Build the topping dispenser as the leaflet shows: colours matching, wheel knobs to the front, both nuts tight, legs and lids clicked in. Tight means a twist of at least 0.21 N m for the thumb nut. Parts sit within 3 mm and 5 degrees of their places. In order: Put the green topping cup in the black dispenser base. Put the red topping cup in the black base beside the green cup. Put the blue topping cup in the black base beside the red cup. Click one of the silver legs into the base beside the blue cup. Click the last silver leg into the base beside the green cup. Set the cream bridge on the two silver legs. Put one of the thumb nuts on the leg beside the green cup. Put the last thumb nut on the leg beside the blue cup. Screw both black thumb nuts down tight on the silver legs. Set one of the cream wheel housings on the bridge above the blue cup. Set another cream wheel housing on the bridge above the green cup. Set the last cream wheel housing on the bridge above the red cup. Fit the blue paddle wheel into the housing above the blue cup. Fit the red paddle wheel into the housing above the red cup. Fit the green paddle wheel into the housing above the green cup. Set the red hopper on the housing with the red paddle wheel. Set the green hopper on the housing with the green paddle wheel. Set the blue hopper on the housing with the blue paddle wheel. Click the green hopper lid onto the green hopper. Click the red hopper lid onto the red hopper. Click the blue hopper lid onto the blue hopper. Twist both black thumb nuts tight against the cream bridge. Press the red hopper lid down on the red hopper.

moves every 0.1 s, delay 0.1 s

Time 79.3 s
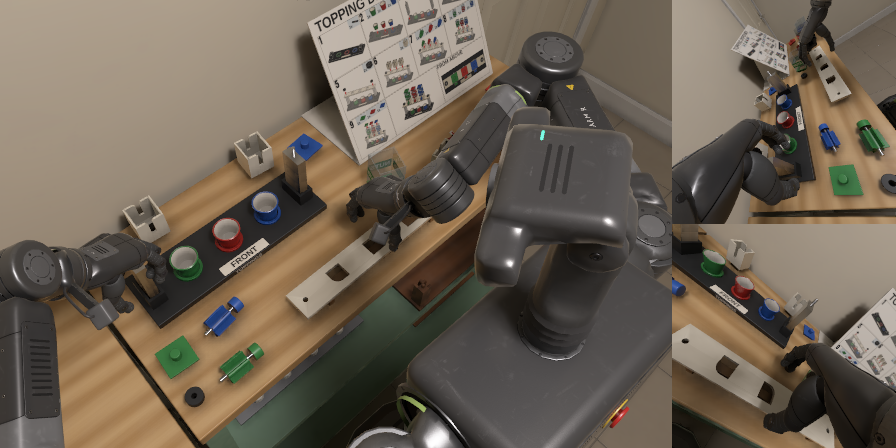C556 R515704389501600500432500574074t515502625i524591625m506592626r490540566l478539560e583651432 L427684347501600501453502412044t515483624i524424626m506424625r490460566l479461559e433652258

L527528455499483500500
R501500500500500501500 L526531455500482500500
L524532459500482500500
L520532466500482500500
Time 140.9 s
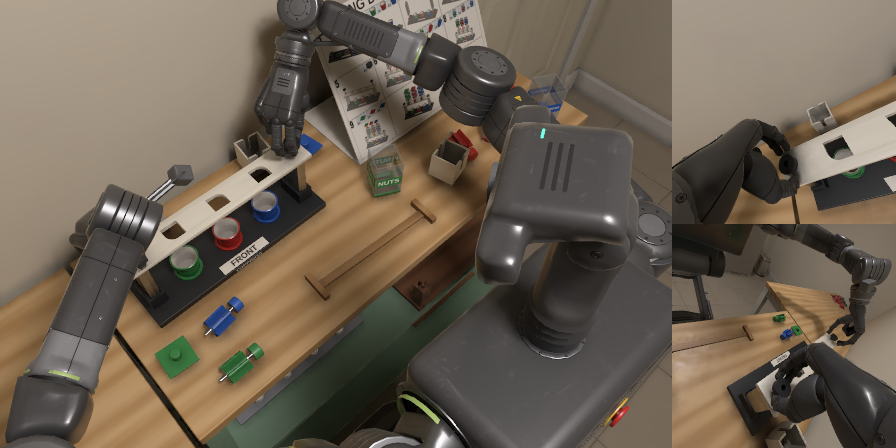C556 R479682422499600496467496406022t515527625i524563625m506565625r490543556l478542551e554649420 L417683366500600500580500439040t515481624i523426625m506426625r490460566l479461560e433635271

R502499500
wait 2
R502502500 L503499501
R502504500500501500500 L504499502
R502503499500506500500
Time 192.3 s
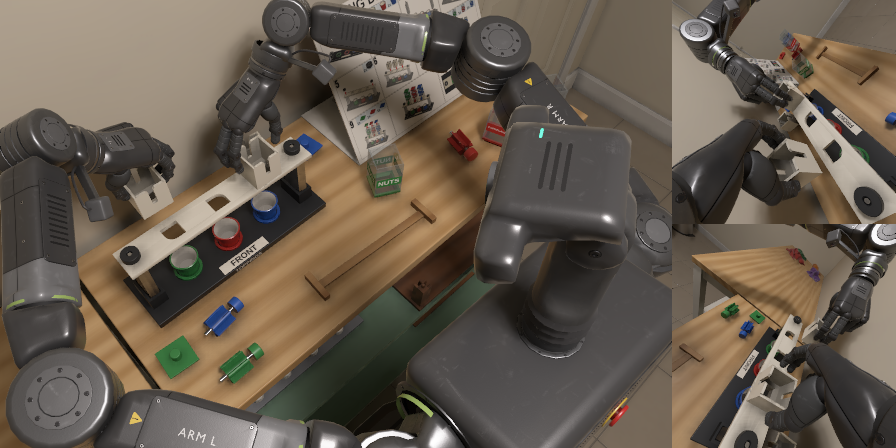C556 R465673410501600500427501432069t514505624i524589626m507589625r490541560l478539555e556635419 L425667386483597519425500434048t515485625i523422625m506422625r490458556l478458551e433637293

R496481526506504505500r500498503l501500502 L523505479e498499474
R492492540508505507500r500499503 L512513491e498504488
R490507550508506508500 L504512499500500500500
R490520549508505507500r500501502l500500502
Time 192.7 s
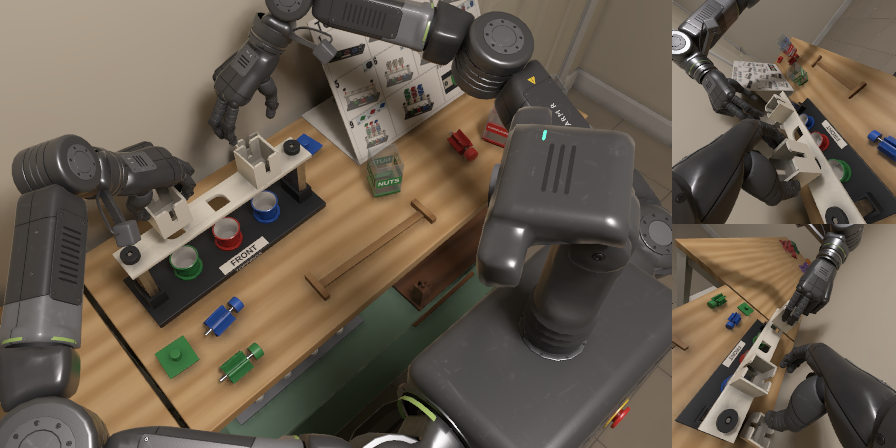C556 R462667420494599508423500436067t515506624i524588626m507588625r490539564l479539557e555632418 L433669379483597518426500433048t515485625i523422625m506422625r490458556l478458551e432637282

R492534543507504506500 L501499500500500500500
R494542534507504505500l500500502e499521504
R496546522506504504500r500500501
R498544513505503503500
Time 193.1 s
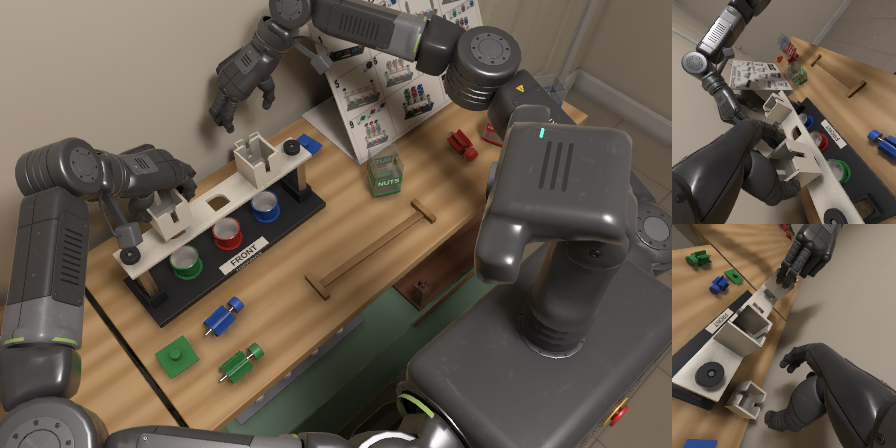C556 R458682437487598518419500441067t515506624i524588626m507588625r490540566l479539559e554641419 L433670379483597518426500433048t515485625i523422625m506422625r490458556l478458551e432638282

R500536506
R501525503
R502513500501500501500
hold
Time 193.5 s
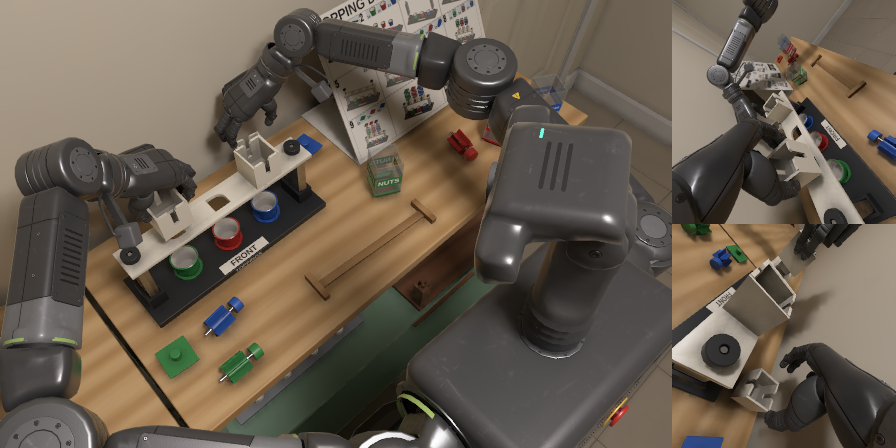C556 R457693439486597521419500442067t515506624i524588626m507588625r490540566l479539559e555647421 L433670379483597518426500433048t515485625i523422625m506422625r490458556l478458551e432638281

R502500499
hold
hold
hold
R502506500 L501500501497500500500
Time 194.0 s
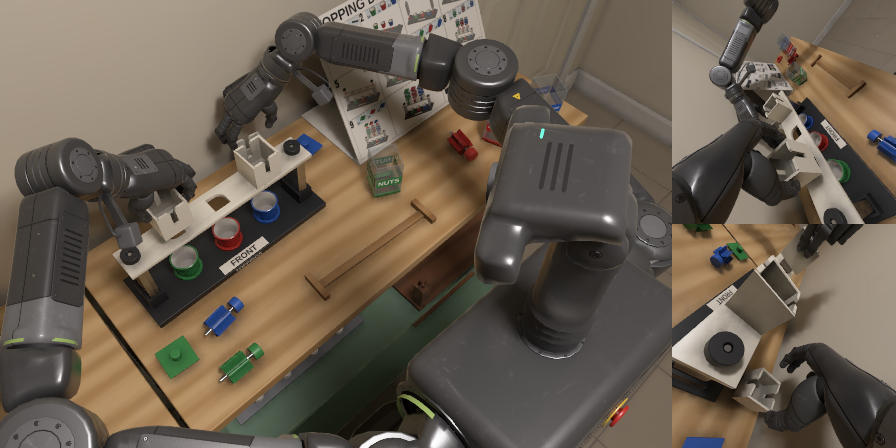C556 R457694439485597521419500442067t515506624i524588626m507588625r490540566l479539559e555647421 L433670379483597518426500433048t515485625i523422625m506422625r490458556l478458551e432638282

R502512500499499501500 L501500503494500500500
R503517500 L501501505490500501500
R502516501 L500501506488499501500
R502515500 L500501505489499501500
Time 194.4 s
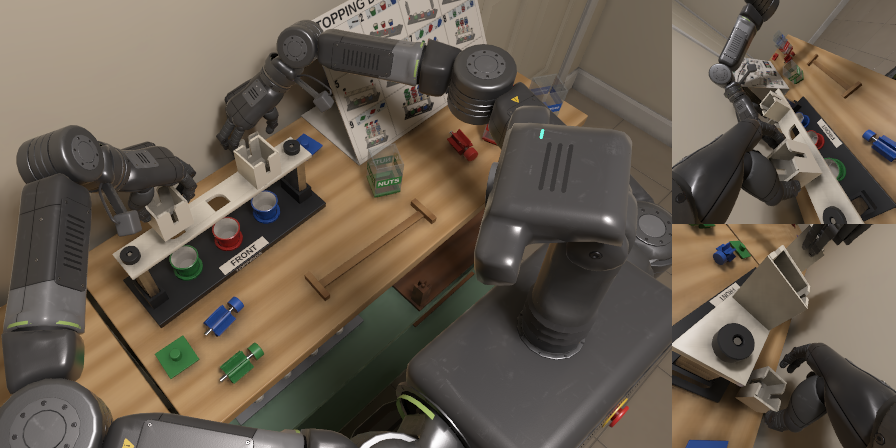C556 R457699439485597520419499441067t515506624i524588626m507588625r490540566l479539559e556650422 L432671380483598508426492433048t515485625i523422625m506422625r490458556l478458551e433636288

R501514499t500502500i500498500m500497500 L501500504492500500500
R501513498t500505500i500496500m500495500 L501501502495500500500
R502512499m500495500 L501502501
R502507500t500504500i500496500m500495500 L501502501t502463489m500519495r500499499
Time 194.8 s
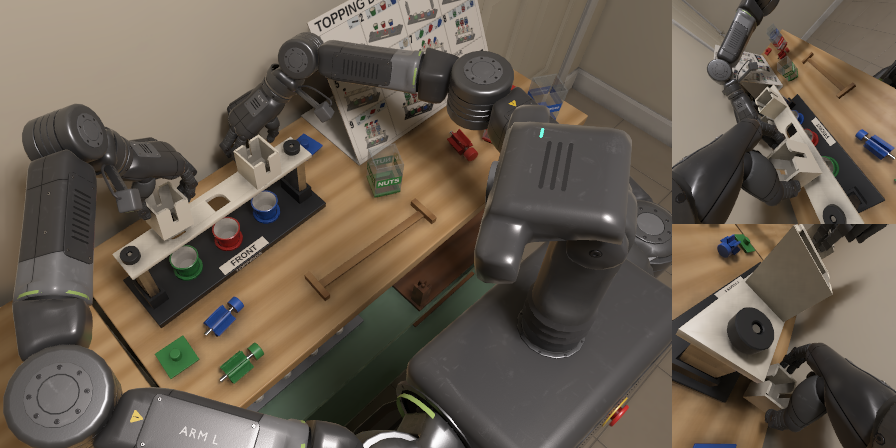C556 R457705439484597520419499441059t515510624i524584626m507584625r490540566l479539559e556653422 L432672381483599499427487433048t515485625i523422625m506422625r490458556l478458551e434635293

Rt500504500i500496500m500495500 L501501503
Rt500504500i500495500m500495500 L502499504
Rt500504500i500495500m500495500 L502499503501500500500
Rt500499500i500495500m500499500 L502499500502500500500
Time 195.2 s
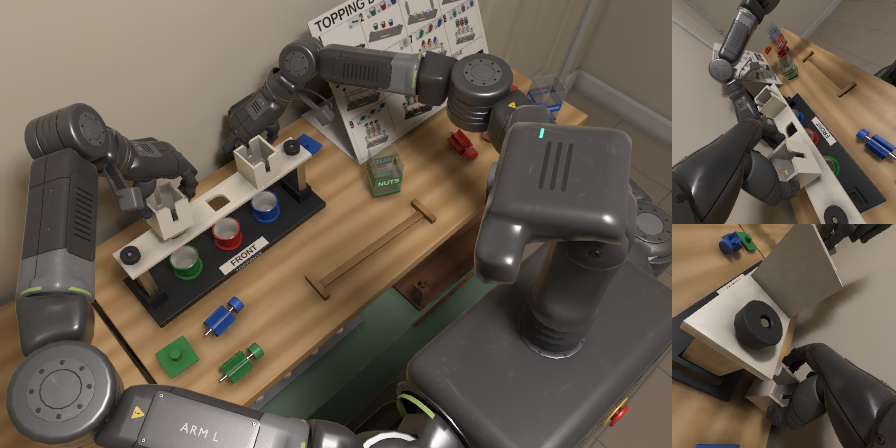C556 R457706439484597520419499441052t515512625i524580626m507579626r490540566l479539559e556654422 L432673382483599500427487433048t514485625i523423625m506422626r490457556l478458551e434635294

Ri500499500m500499500 L502501498505500500500
Rt500514498i499494499m499493498r500501499l500500499 L502503494508500500500
Rt502530494i498488498m499486496r500500497l500500497 L502504492511500500500
Rt503539489i498482496m499482494l501500497 L501504491511500499500e495509472
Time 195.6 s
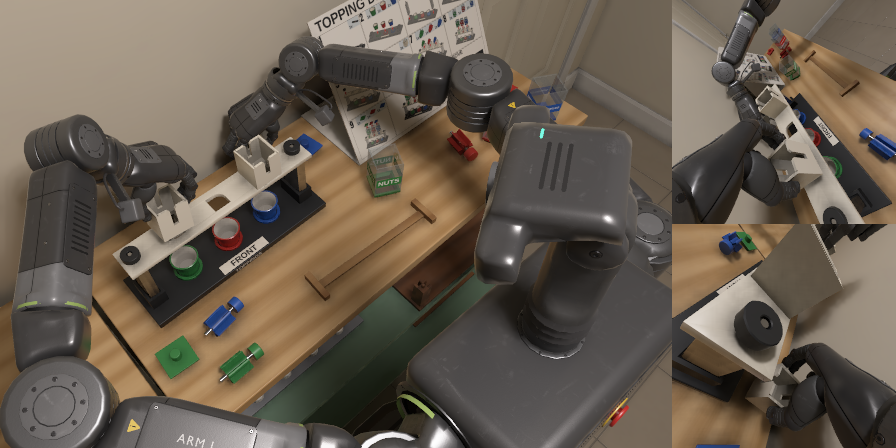C556 R457706439484597520419499441050t515513624i524578626m506578625r490540565l479539559e556654422 L432673381483598506427491432048t514485624i523423625m506423626r490457556l478458551e433636291

Rt503537490r500500497 L501503492510500499500
Rt503538489i499480496m500480494r500500497l501501498 L501502494
Rr500500497l501501498
Rr500500497l500500498
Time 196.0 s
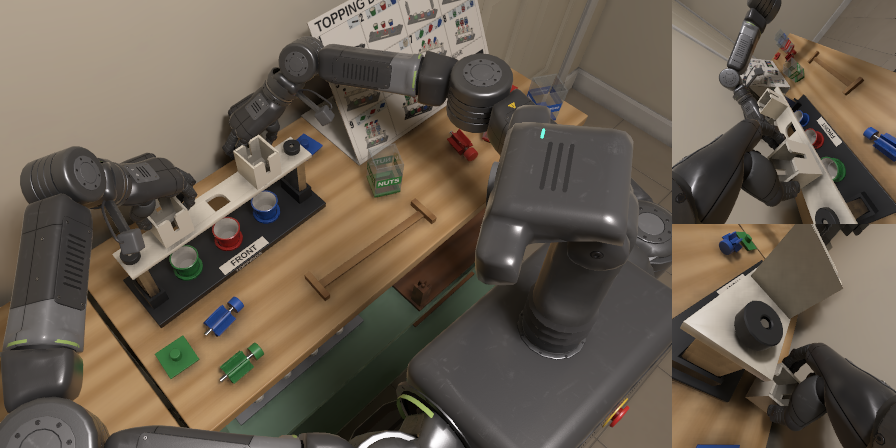C556 R457706439485597520419499441048t515515624i524577625m506577625r490540562l479540556e556654422 L432675379484597517427499432048t514485624i523423625m506422626r490457556l478458551e432639282

Rr500500497l500500498 Lt504462488i499519496
hold
Rr500501498l500501498 L501501500
L501504500
L501506500t502480497i499510499m500510498
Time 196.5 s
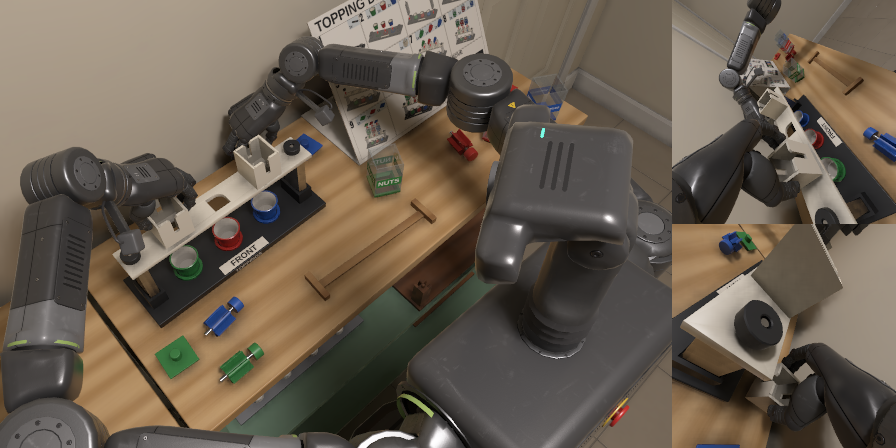C556 R457706439485597520419499441048t515515624i525577625m507577625r491540558l479540553e556654422 L432675379484597517427499432047t514485624i524423625m506422626r490457556l478458551e431639281

Rr499501499l500501499 Lt500500501i499500500m500501500
Lt500501500i500499500m500499500
Lt500501500i500498500m500498500
Rr500501499 Lt500501499i500498500m500497500
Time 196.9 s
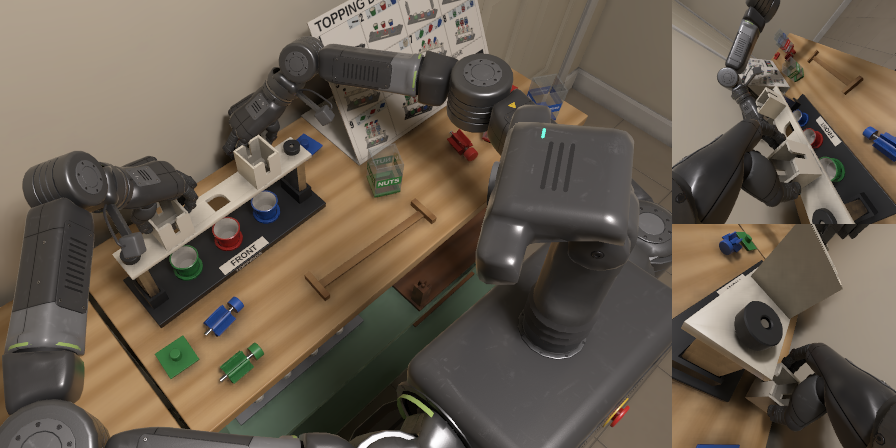C556 R457706439484597520419499441048t515515624i525577625m507577625r490541557l478541552e556654422 L432677379484597517427499432052t514488625i524421626m506421626r490457556l478458551e431640281

Lt500502500i500497500m500497500
Lt500507500i500492500m500492500r500502504l500501503
Li500492500
Lt500504500i500495500r500502507l501502506
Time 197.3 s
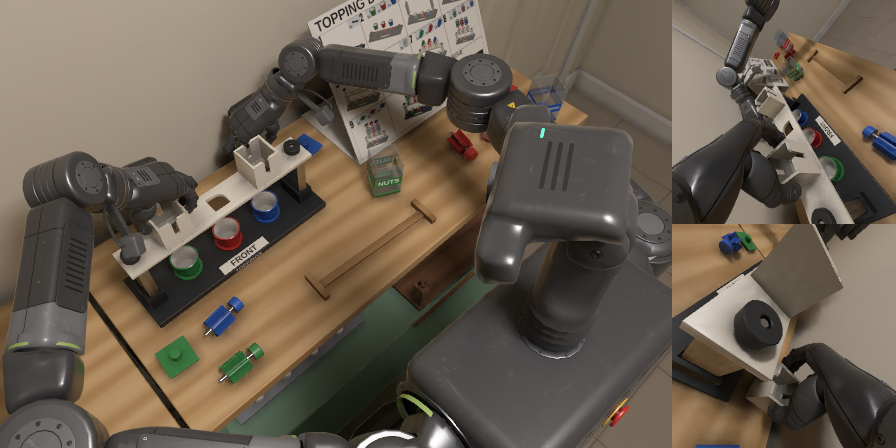C556 R457706439485597520419499441048t515515624i525577625m507577625r490542556l478542551e556654422 L432677379484597516427499432062t514492624i524416626m506415626r490458557l478459552e431640281

hold
Lt501499500l500500503
Lr500500502l500500502
Lr500500502l500500502
